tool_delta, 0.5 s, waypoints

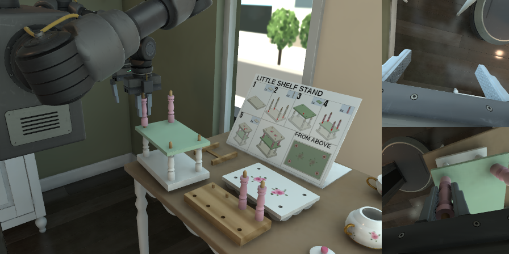R -151 371 1023, 0 100 0, 85 0 53, 21. L -243 405 1290, 12 98 -16, -80 0 -61, 110. Base. Camera 567, 0 38 92, 100 -1 0

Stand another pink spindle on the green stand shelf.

R500500511500500500480 L500500500 B500500500
